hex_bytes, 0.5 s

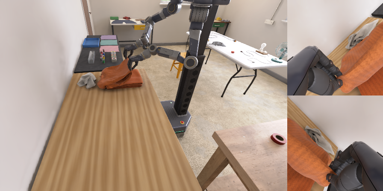R -147 530 1244, -38 93 -5, -86 -37 -37, 2, tips 18 32 123, 23 50 126, 4 49 126, -12 47 122, -28 49 109. L -90 529 1023, -35 93 -14, 93 37 10, 0, tips 14 -32 124, 21 -47 125, 2 -46 125, -13 -48 122, -28 -49 109. Base. Camera 1507, 2 62 78, 100 -4 0

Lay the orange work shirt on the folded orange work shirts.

8825699047587F280DFFF800800800800800800800800800800800800800800800860A9A9048A37E87F7FFF800800800800800800800800800800800800800800800800800800
